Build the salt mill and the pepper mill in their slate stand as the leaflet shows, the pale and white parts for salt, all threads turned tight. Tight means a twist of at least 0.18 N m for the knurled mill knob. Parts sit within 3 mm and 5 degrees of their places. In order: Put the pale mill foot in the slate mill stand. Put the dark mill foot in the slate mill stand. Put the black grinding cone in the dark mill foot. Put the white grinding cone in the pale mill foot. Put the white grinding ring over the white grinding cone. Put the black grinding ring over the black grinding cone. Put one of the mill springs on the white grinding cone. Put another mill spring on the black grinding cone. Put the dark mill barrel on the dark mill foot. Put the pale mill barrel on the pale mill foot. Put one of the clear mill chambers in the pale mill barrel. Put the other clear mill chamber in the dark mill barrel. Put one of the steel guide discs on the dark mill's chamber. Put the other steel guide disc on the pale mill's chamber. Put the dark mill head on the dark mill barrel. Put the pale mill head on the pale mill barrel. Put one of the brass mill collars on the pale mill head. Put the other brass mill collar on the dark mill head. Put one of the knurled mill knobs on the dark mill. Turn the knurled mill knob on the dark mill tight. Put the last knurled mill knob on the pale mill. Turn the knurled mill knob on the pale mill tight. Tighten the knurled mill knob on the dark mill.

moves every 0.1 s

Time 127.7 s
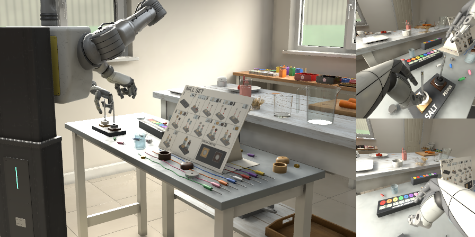C512 R441580751510587548598500480019t514525634i516576635m507547580r489543571e471483737 L407603791511587451402500478016t515472634i516426636m506454580r489457571e293548785

R525529481500503500500t501517496i502484496m500500497r500501498 L514462524500491501500
R525536483500502500500t500501500i500498500m499500500r500500501 L524463528500489500500
R523538482500502500500t500502500i500497500r500500501 L532468529500488500500
R522538479500502500500t500511497i501488497m500500498r500500498 L536472530500487500500
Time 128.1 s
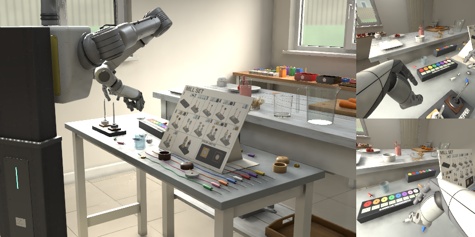C512 R450593745511587548597500477011t515531634i517571635m506547580r489543571e477494738 L416590802518586453406500465016t515472634i516426636m506453580r489457571e299541789

R521537476t499497501i499502501m500500501r501500500 L538476530501486500500
R520535475500501500500r500500501e508532500 L539480531501485500500
R517531477500502500500 L535485528501485500500
R512525483 L526489522501487500500
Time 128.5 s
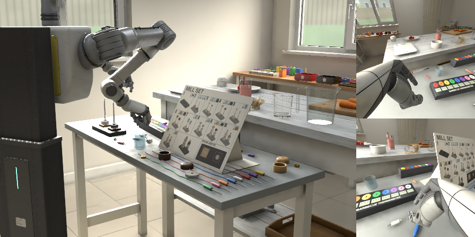C512 R459610735512587548597501475014t515528634i516572636m507547581r489544572e481508738 L433581817527586458417499444016t515472634i516426636m506453580r489457571e313538793

R506517490 L516494513501490499500
R502508495i500501500 L507497505
R501502497
R500500498
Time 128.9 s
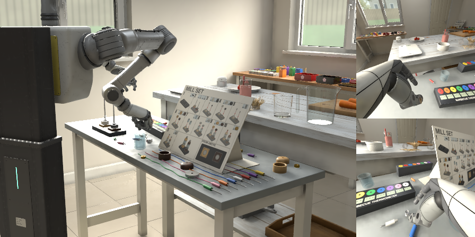C512 R461614733512587547597501475015t515528635i516572636m507547581r489544572e482513738 L436580819530586460421500439016t515472634i516426636m506453580r489457571e316538794

hold
R500500499
hold
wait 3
R502504506
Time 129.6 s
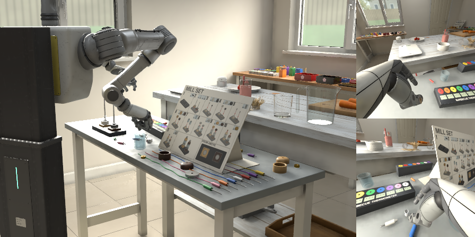C512 R461614733512587547597501475015t515528635i516573636m507547581r489544572e482514738 L436581819531587460421500439016t515472634i516426636m506453580r489457571e316538794

R503510512
R503516512 L500499499
R502519508500500500500
R502518504
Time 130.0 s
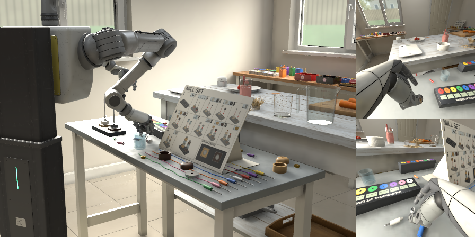C512 R462621738512587547597500474015t515528635i516573636m507547581r489544572e482517738 L436581819531587460421500439016t515472634i516426636m506453580r489457571e316538794

R501514500
R500507499
hold
hold
Rt501505500i500496500
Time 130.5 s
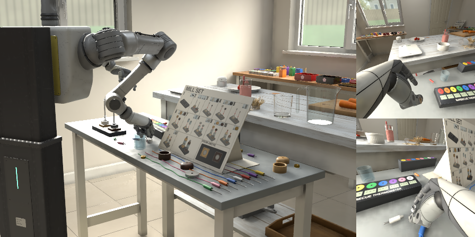C512 R462624738512587547597500474015t515528635i516573636m507547581r489544572e481520738 L436580819531587460421500439016t515472634i516426636m506453580r489457571e316538794

Rt501508500i500492500
Rt502511500i500494500
Rt501505500i501494500
Rt501505500i501495500
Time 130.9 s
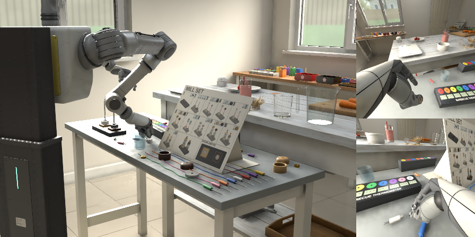C512 R462624738512587547597500474002t516537635i517565636m507547581r489544572e481520738 L436580819531587460421500439016t515472634i516426636m506453580r489457571e316538794

Rt500504498i501494498m500500498r500500499
Rt500505498m500500497r500500497
Rt501507498i501493498m500500496
Rm500500496r500500497
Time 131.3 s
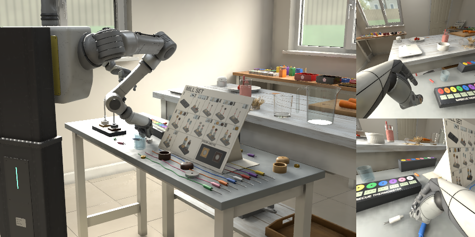C512 R462624738512587547597500474001t516538634i517563636m507547577r489544569e481520738 L436581819531587460421500439016t515472634i516426636m506453580r489457571e316538794

Rm500500497r500500497
Rm500500497r500500497
hold
Rm500500498r500501498
R500494499
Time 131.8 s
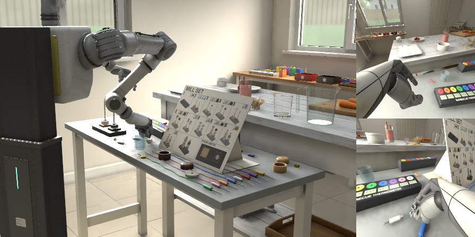C512 R462624738512587547597500474001t516538634i517563636m507547574r489544565e481520738 L436580819531587460421500439016t515472634i516426636m506453580r489457571e316538794

R500484499
R495473503
R486466509500499500500
R477463514
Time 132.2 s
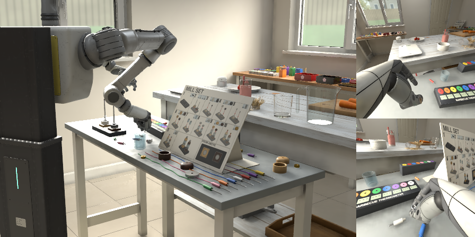C512 R459614740512587547597501475001t516538634i517563636m507547573r489545564e481512738 L436580819531587460421500439016t515472634i516426636m506453580r489457571e316538794

R471461517500498500500
R467460517e478469506
R466460516e477469505
R465462515500499500500 Le503497501
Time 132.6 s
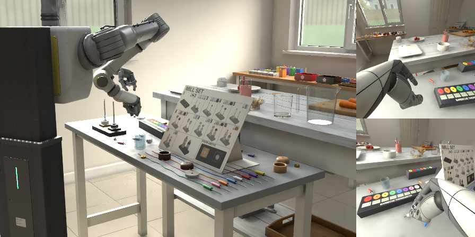C512 R448600747511588547597500477001t516538634i517563636m507547573r489545564e472499741 L436581819531586460421500439016t515472634i516426636m506453580r489457571e316538794

R463464516
R461467517501499500500
R459469518501499500500
R463475517
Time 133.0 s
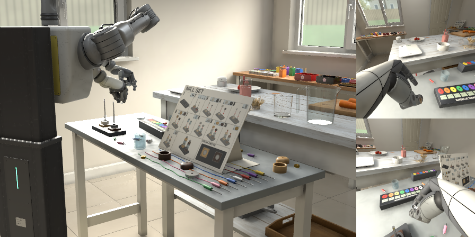C512 R430583755511587547597500478001t516538634i517563636m507547573r489545564e461489743 L436580819531586460421500439016t515472634i516426636m506453580r489457571e316537794

R471485514e477490503
R481493509e480489501
R490497504e485489500
R497499500500499500500e492492499
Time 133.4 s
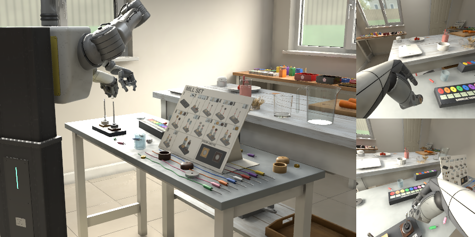C512 R421579760511587547597500478001t516538634i517563636m507547573r489545564e452484743 L436581820531586460421500439016t515472634i516426636m506453580r489457571e316537794

R500499499
R500499499500499501500
hold
hold
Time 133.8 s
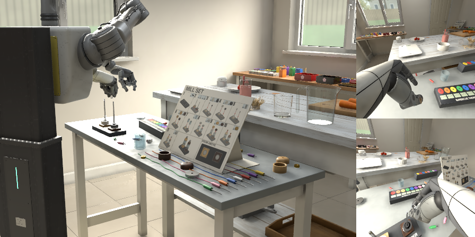C512 R420579760510588547598500479001t516538634i517563636m507547573r489545564e451483743 L436580819531586460421500439016t515472634i516426636m506453580r489457571e316537794

hold
R501502507
R502504513
R502508511
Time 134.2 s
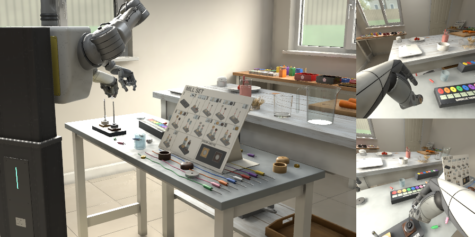C512 R420580763510588547598500479001t516538634i517563636m507547573r489545564e452484743 L436580819531587460421500439016t515472634i516426636m506453580r489457571e316537794

R501510505
R501510501
R501510499
R500513498
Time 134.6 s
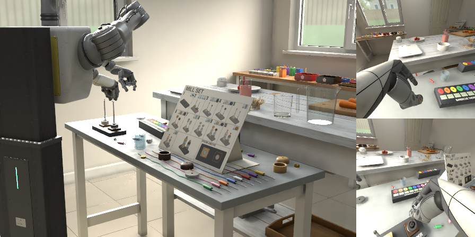C512 R421585765510588547598500479001t516538634i517563636m507547573r489545564e451487745 L436580819531586460421500439016t515472634i516426636m506453580r489457571e316537794

R500517498
R500525499
R501532499t502506498
R500535498t502506498i500494498
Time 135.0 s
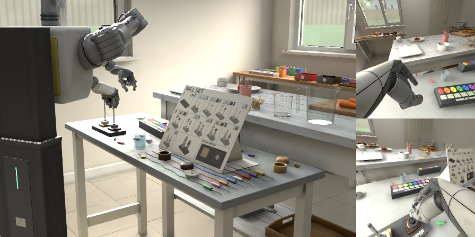C512 R420593765510588547598500479001t516538634i517563636m507547573r489545564e449496747 L436580819531587460421500439016t515472634i516426636m506453580r489457571e316537794

R500534498t502506498
R500529498t503506499
R501523498t503506499
R501516499t503506499
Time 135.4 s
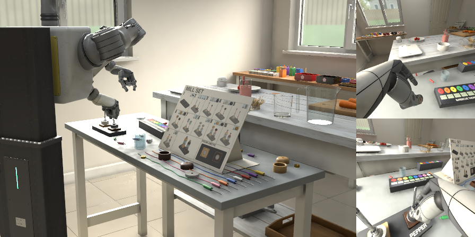C512 R420608765510588547598500479001t516538634i517563636m507547573r489545564e447506749 L436580819531586460421500439016t515472634i516426636m506453580r489457571e316537794

R500511498t503506499
R500505498t503506498
Rt503506498
Rt503506498
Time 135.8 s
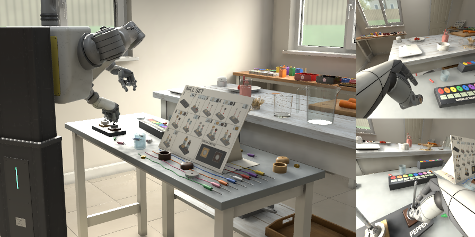C512 R420611764510588547598500479001t516538634i517563636m507547573r489545564e446509749 L436580819531586460421500439016t515472634i516426636m506453580r489457571e316537794

Rt503506499
Rt503506499
Rt503506499
Rt502505499i500496499
Rt501502500i500499500
Rt500499500i500501500
